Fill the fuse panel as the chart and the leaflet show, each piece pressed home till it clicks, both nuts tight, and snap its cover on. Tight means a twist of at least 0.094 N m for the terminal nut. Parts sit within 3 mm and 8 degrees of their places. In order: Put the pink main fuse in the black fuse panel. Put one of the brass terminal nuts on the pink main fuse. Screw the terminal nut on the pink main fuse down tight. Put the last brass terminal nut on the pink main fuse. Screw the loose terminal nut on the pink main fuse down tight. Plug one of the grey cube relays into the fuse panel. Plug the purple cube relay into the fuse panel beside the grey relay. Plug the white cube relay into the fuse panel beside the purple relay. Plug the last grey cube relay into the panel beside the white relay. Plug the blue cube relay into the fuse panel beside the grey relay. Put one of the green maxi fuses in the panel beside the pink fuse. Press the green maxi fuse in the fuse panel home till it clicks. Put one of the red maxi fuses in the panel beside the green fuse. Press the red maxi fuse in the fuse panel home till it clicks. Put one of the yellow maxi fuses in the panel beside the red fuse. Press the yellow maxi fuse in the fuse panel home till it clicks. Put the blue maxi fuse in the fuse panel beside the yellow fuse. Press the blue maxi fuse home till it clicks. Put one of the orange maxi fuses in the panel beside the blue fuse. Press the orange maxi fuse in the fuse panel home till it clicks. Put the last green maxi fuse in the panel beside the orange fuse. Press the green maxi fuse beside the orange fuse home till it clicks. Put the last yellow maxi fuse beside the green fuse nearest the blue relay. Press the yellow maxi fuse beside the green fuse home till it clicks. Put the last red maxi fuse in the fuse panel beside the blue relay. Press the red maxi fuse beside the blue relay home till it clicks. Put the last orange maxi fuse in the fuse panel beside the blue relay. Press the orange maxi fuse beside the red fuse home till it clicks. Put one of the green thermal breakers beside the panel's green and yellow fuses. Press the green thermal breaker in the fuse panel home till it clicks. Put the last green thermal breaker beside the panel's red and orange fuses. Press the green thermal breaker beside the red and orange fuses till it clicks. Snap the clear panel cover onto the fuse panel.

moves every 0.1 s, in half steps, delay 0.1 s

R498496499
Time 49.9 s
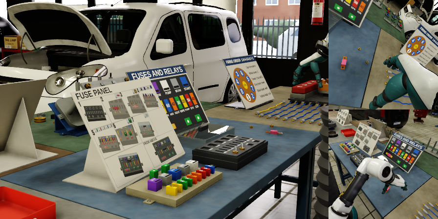C511 R650566721500600500430500571096t515488623i521606624m504606625r487607622l472604602e726559668

Rm500498500
Ri498500500m500481499r500489501l500498501
Ri496500500m500456485r500458494l502476507
Ri495500500m502446462r502437467l506446496
Rm502461457r503451448l507440468
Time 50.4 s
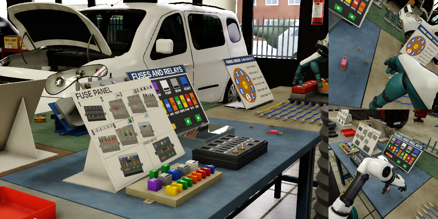C511 R650566721500600500430500571079t515488623i517606624m504560608r488560612l474575609e726559668

Ri498500500m502484471r502479458l505464455
Rl501490466
Rm500499494
Rm500500495r500500498l500502495
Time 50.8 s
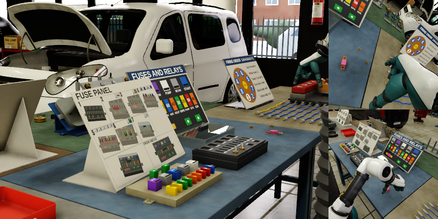C511 R650566721500600500430500571072t515488623i515605624m506544579r490539570l478538564e726559668

Rr500500498l500501497 B498500503
Rr500500498l501500498 B494499511
Rr500500498 B488499522
B481498534
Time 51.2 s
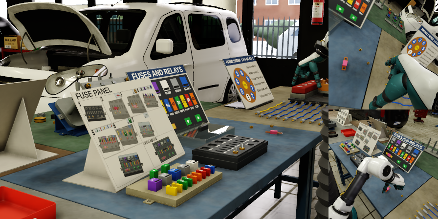C511 R647566719500600500427500569072t515488623i515606624m506544574r490539568l479539560e725559668

R502496493 B474497545
Rr500501499 B469496554
B466495562
B462494570
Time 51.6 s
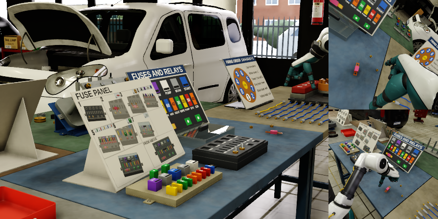C511 R635566707500600500418500557072t515488623i515606624m506544574r490540567l479539560e720558669

B459494574
B456494578
B454493582
B455493581
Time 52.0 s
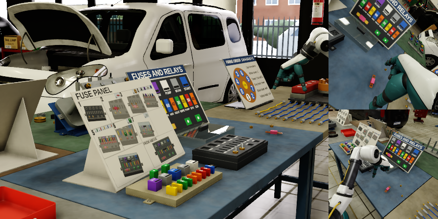C511 R621566686500600500407500537072t515488623i515606624m506544574r490540567l479539560e712559668

B455493580
B457493577
B460494572
B463495567
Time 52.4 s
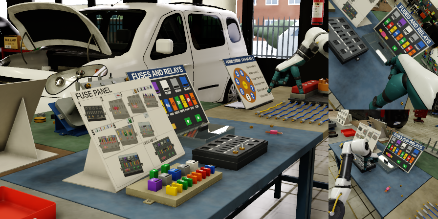C511 R612566664500600500401500515072t515488623i515606624m506544574r490540567l479539560e705559667

B467495559
B473496549
B478497539
B484498529
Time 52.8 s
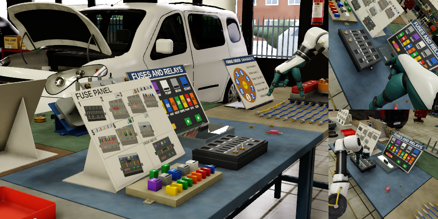C511 R609566648500600500400500500072t515488623i515606624m506544574r490540567l479539560e700559664

B491499517
hold
hold
hold
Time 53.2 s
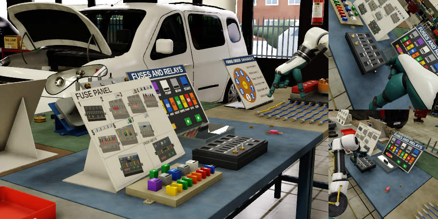C511 R609566645500600500400500497072t515488623i515606624m506544574r490540567l479539560e699559664

hold
hold
R506506519500506500500t500502501i500498501
R507514538500514500500t500512502i500489502
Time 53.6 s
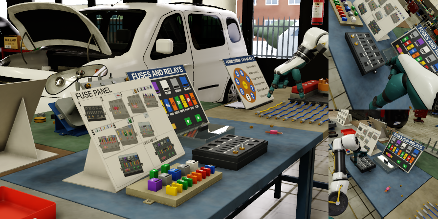C511 R608567646500600500400500498071t515488623i515605624m506544574r490540567l479539560e700557665

R505518546501524502500t500512501i500488501
R505516540501532502500t500512501i500490500
R505516538502536501500t500507500i500495497
R504514536502538501500i500491488
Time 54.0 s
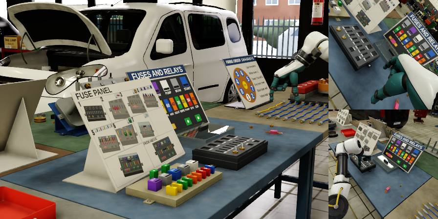C511 R610571655500600500402499519048t515504626i515590625m506544574r490540567l479539560e707552670

R504516536502538501500t500501497i501488482
R505516538502540501500t500505493i501490485
R505516538502540501500t501511485i501492493
R505516538502538501500t500510484i500497499
